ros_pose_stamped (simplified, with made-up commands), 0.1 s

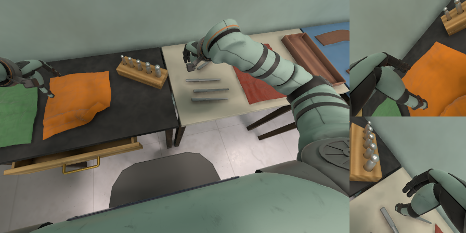R 498 -162 903, 6 2 -100, 98 18 6, 25, tips 13 20 104, 18 58 105, 3 58 105. L 493 298 910, -1 0 -100, -100 7 1, 70, tips 13 3 105, 20 -79 107, 5 -81 106. Base. Camera 154 -18 1295, 36 -11 -93, -21 -98 4
right_pose: {position: {x: 0.4979, y: -0.1621, z: 0.9035}, orientation: {x: 0.641, y: 0.767, z: 0.026, w: 0.019}}
right_gripper: {position: 0.0254}
right_thumb: {thumb_x: 0.0126, thumb_y: 0.0202, thumb_z: 0.1043}
right_index: {index_x: 0.0176, index_y: 0.0582, index_z: 0.1050}
right_middle: {middle_x: 0.0035, middle_y: 0.0583, middle_z: 0.1049}
left_pose: {position: {x: 0.4934, y: 0.2983, z: 0.9101}, orientation: {x: 0.680, y: -0.733, z: -0.004, w: 0.001}}
left_gripper: {position: 0.0702}
left_thumb: {thumb_x: 0.0128, thumb_y: 0.0027, thumb_z: 0.1046}
left_index: {index_x: 0.0196, index_y: -0.0787, index_z: 0.1072}
left_middle: {middle_x: 0.0052, middle_y: -0.0814, middle_z: 0.1056}
base: {forward: 0.0000, left: 0.0000, turn_left: 0.000}

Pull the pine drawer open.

right_pose: {position: {x: 0.4950, y: -0.1611, z: 0.9054}, orientation: {x: 0.641, y: 0.767, z: 0.026, w: 0.021}}
right_gripper: {position: 0.0257}
right_thumb: {thumb_x: 0.0131, thumb_y: 0.0203, thumb_z: 0.1047}
right_index: {index_x: 0.0177, index_y: 0.0584, index_z: 0.1050}
right_middle: {middle_x: 0.0035, middle_y: 0.0585, middle_z: 0.1050}
left_pose: {position: {x: 0.4905, y: 0.2995, z: 0.9115}, orientation: {x: 0.680, y: -0.733, z: -0.002, w: 0.001}}
left_gripper: {position: 0.0705}
left_thumb: {thumb_x: 0.0130, thumb_y: 0.0032, thumb_z: 0.1049}
left_index: {index_x: 0.0203, index_y: -0.0825, index_z: 0.1051}
left_middle: {middle_x: 0.0052, middle_y: -0.0812, middle_z: 0.1056}
base: {forward: -0.0175, left: 0.0190, turn_left: 0.000}
